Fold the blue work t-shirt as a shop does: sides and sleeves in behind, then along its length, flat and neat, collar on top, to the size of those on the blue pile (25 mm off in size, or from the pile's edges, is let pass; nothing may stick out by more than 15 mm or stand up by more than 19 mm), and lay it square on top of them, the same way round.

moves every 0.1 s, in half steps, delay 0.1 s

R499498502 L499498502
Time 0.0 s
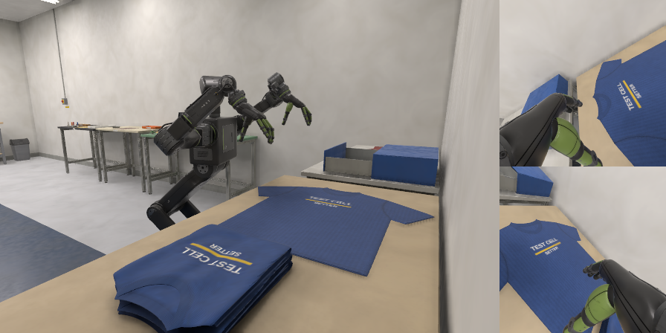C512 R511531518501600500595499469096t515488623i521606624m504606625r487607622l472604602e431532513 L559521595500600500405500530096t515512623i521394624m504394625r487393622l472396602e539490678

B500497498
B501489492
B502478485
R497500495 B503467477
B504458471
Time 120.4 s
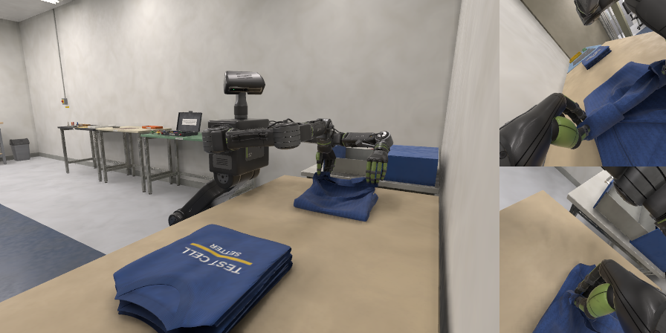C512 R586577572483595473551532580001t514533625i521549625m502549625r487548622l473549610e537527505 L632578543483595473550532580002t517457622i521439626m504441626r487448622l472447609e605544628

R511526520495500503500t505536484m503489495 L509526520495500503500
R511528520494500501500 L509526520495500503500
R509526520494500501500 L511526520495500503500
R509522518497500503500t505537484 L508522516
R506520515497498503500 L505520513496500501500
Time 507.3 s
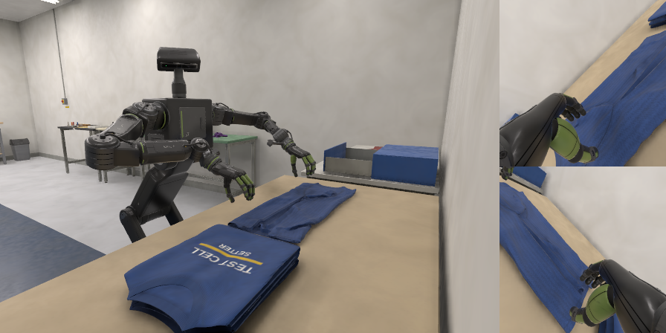C512 R496578488524597490595475480046t515518625i521579626m504579625r488579622l473578609e395533458 L564578571519596479441528575056t515493624i521422625m504421625r488421622l473423609e522523672

R468494512498472509500t500502500i500495500m500495500r500496500l500498500 L449496428504526501500t500488500i500504500m500505500r500505500e530500455
R468496512500472508500t500503499m500499499r500498500 L449496428504526501500t500497500m500502500e531500449
R468496512500474506500t501513497i500492499m500496499 L449496428504528501500t500488498i499508499m500506499
R468496512498474507500t500505499i500496499m500498500 L449496428504528501500t500497500i500501500m500501500
R468494512498472509500t499497501i500501500 L449494428502528500500t501486498i500506499m500504499
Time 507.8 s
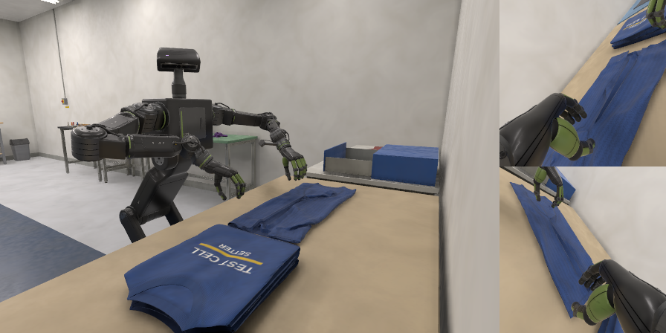C512 R489578491519598493598481503032t516526623i521572625m504574625r488575622l472576609e389528457 L551577553513597480460524588036t515479624i521429625m504427625r488425622l473424609e528523661

R468496512498472509500i500503501 L450496430502526500500t500502501i500496501m500499501
R470496512498474507500 L450496430504526501500
R470496512498474509500t500498500 L450496430504528501500t499506501e521486427
R468496512498474509500 L449496428502528501500i500499500m500499500
R468496514498472509500 L449496428502526501500
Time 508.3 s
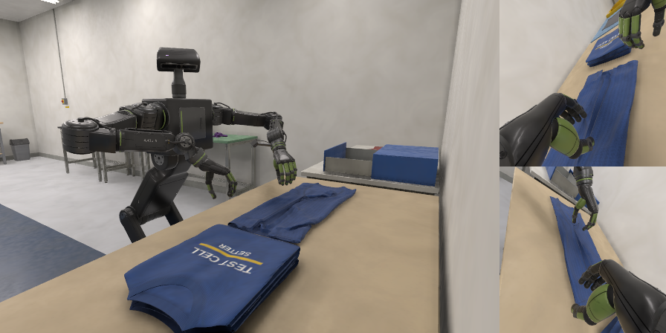C512 R480577494512599495595490528039t515520625i521574626m504574625r488575622l472576609e383523457 L537577533508598481484520597038t515480624i521426626m504427626r488425622l473424609e534523643

R468496514498472507500 L450496430504526501500
R470496514498474507500 L452496430504528501500
R470496514498474509500 L452496430502528500500
R470496514498472509500 L450496430502526500500
R468496514498472509500 L450496430504526501500
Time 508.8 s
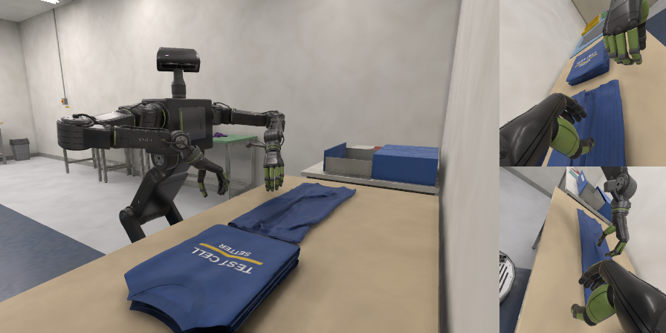C512 R471577497506600495585498552039t515520624i521574626m504574625r488575622l472576609e380520458 L523577513502599483510517598039t515480624i521426626m504426626r488425622l473424609e536521621

R468496514498474509500 L452496430504526501500e482498412
R470496514498474509500 L452496430502528501500
R470496514498474509500 L452494430502528500500
R471496516498474509500 L450496430502526500500
R471496516498474507500 L450496432502526501500
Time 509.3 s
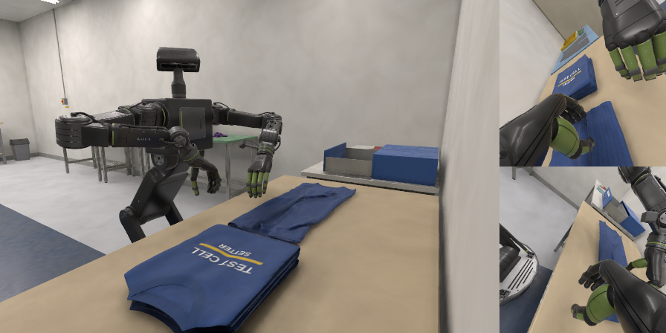C512 R462576501498600493567506574039t515520624i521574626m504574625r488575622l472576609e379519458 L508576490497599488537513592039t515480624i521426626m504426626r488425622l473424609e528523593

R472498513498476507500 L456496441502524501500
R476498512498480507500 L463496450502520500500
R484496510499484504500 L474496463502514500500
R489496507499490504500 L482496476500510500500
R495498505500496502500e504492499 L491496488
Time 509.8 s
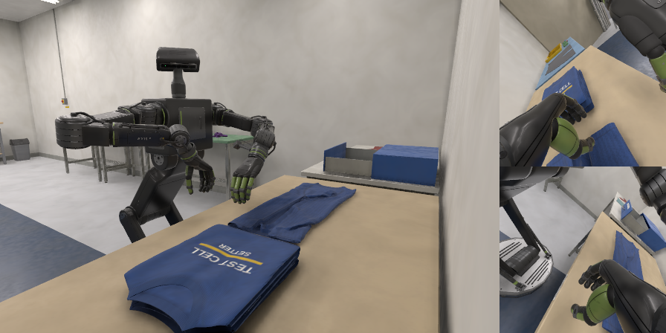C512 R456576503495599491553510584039t515520624i521574626m504574625r488575622l472576609e379519458 L498576477494599491552511585039t515480624i521426626m504426626r488425622l473424609e516526576

R499498504500498500500 L498498499500502498500
hold
R499498502
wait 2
R501498504
L501498506
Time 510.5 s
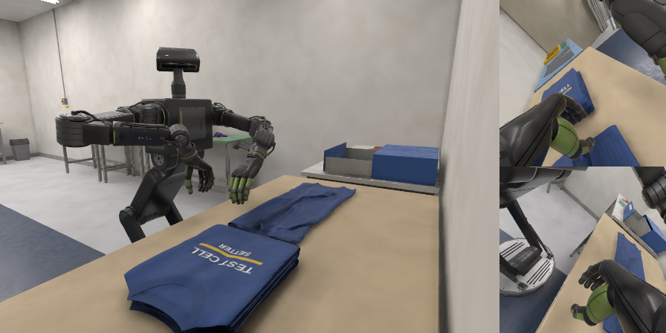C512 R456576503495599491552510584039t515520624i521574626m504574625r488575622l472576609e380518458 L498576477495599491553510584039t515480624i521426626m504426626r488425622l473424609e516526575

R501500504
hold
hold
hold
B503500500
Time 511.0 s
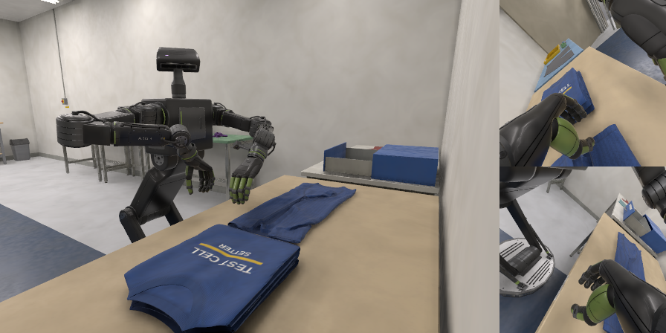C512 R457576503495599491553510584039t515520624i521574626m504574625r488575622l472576609e380518457 L498576477495599491553510584039t515480624i521426626m504426626r488425622l473424609e516526576

B511499500
R500498502 L500498502 B523499500
B535498500
B543498501
B549498501
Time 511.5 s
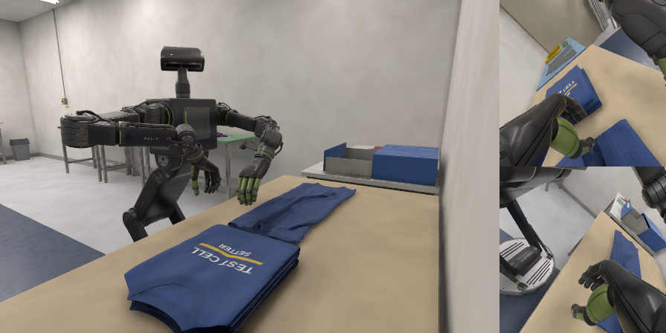C512 R468576495495599491553510584039t515520624i521574626m504574625r488575622l472576609e392518449 L510576469495599491553510584039t515480624i521426626m504426626r488425622l473424609e527527568

B551498501
B550497500
B546497500
B539498500
B529499500
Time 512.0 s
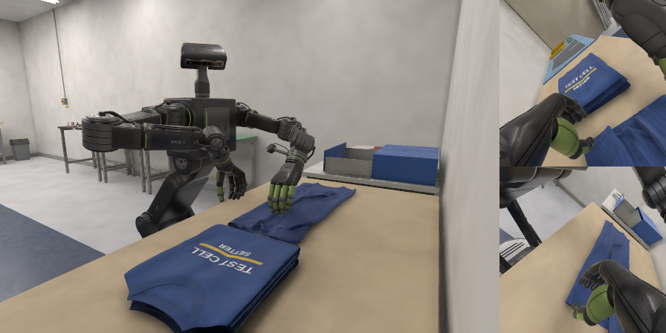C512 R490576480495599491552510585039t515520624i521574626m504574625r488575622l472576609e413518435 L532576454494599491553510584039t515480624i521426626m504426626r488425622l473424609e549526553

B518499500
hold
hold
hold
hold
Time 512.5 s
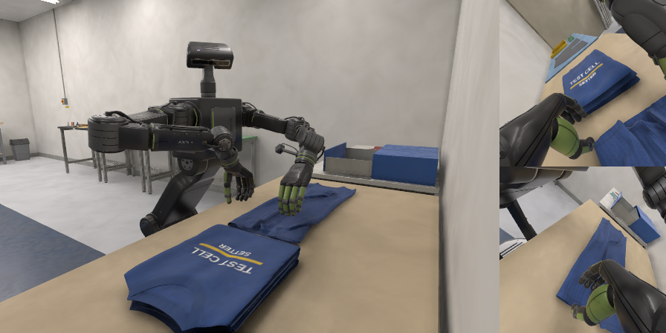C512 R492576478495599491552510585039t515520624i521574626m504574625r488575622l472576609e416518432 L534575452495599491553510584039t515480624i521426626m504426626r488425622l473424609e553526551

hold
hold
hold
hold
hold
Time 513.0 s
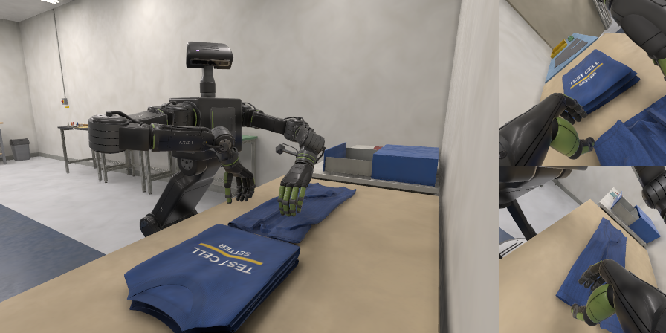C512 R493576478495599491552510585039t515520624i521574626m504574625r488575622l472576609e417518432 L535576452494599491553510584039t515480624i521426626m504426626r488425622l473424609e552527550

hold
hold
R501498506 L501498506 B500498500
R503498514 L501498512 B501496500
R502498518 L502498518 B502493500
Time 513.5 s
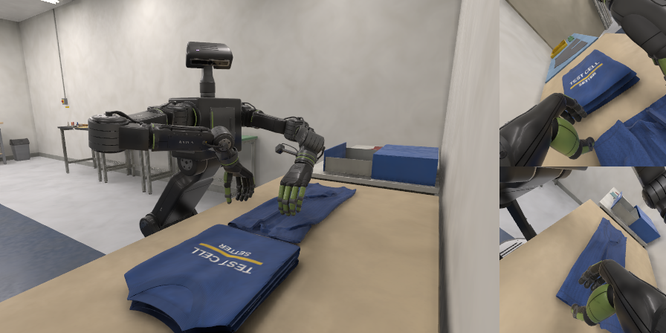C512 R493576478495599491552511585039t515520624i521574626m504574625r488575622l472576609e417518431 L535576452495599491553511584039t515480624i521426626m504426626r488425622l473424609e553526551

R503498522 L503498522 B503490500
R506498525 L506498525 B504488500
R507498527 L505498528 B504487500
R507498529 L508498531 B504486500
R505498530 L508498531 B503486500
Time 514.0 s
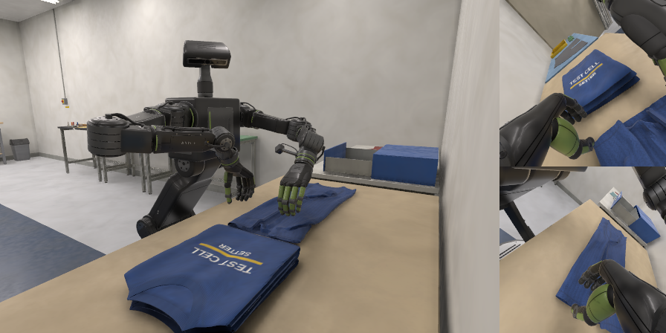C512 R493576478495599491552510585039t515520624i521574626m504574625r488575622l472576609e420519425 L535576452495599491553510584039t515480624i521426626m504426626r488425622l473424609e555527551

R505498530 L507498529 B503487500
R505498528 L504496526 B503489500
R505498521 L505496521 B503491500
R504498517 L504498517 B502493500
R503498512 L503498514 B501495500
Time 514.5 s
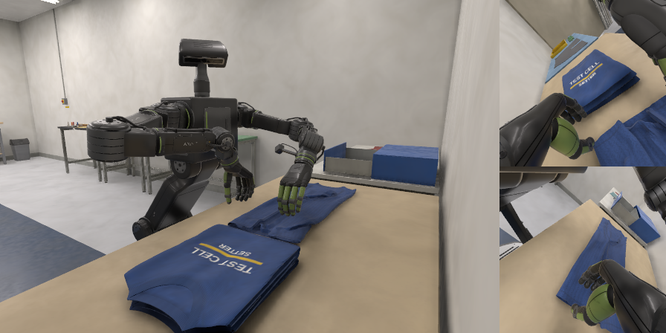C512 R493576478495599491552510584039t515520624i521574626m504574625r488575622l472576609e424521418 L535576452495599491553510584039t515480624i521426626m504426626r488425622l473424609e558527551

R500498506
hold
hold
hold
R500498502
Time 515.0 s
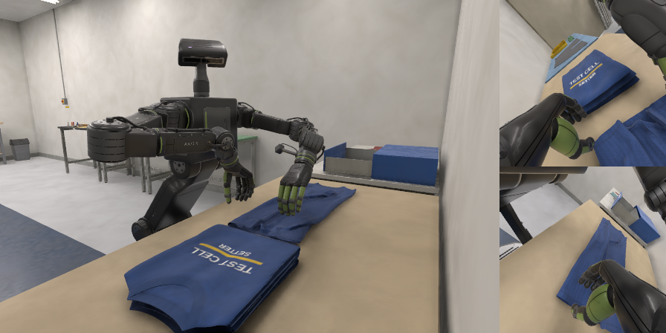C512 R493576478495599491552510585039t515520624i521574626m504574625r488575622l472576609e424521417 L535576452495599491553510584039t515480624i521426626m504426626r488425622l473424609e558527551

hold
hold
hold
R499504502502500500500 L499504502502500500500
R498510500503500497500 L500512502503500497500
R498518499505500497500 L500520500505500497500
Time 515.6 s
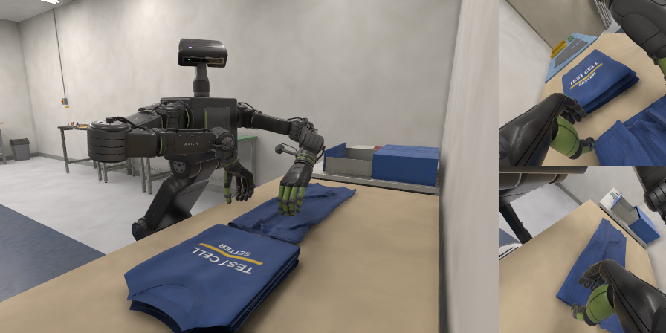C512 R493577478495600492552510585039t515520624i521574626m504574625r488575622l472576609e424521417 L535576452495600492553510584039t515480624i521426626m504426626r488425622l473424609e558527550

R497524497507500496500 L498524499507500494500
R495530495511502493500 L500532498511500493500
R495534495512502491500 L500538498513500493500
R495538495513500493500 L499540496513500493500
R495536495511500493500 L499540496510500491500
